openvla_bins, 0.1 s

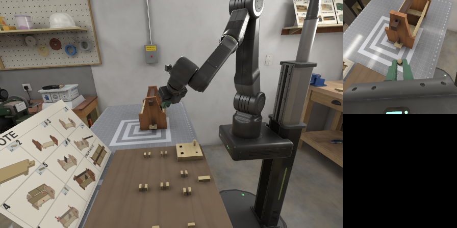R -25 -41 789, -30 49 82, 85 -24 46, 13. Base. Camera 453, -5 -92 -38

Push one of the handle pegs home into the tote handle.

120 120 134 127 142 133 0 128 128 128
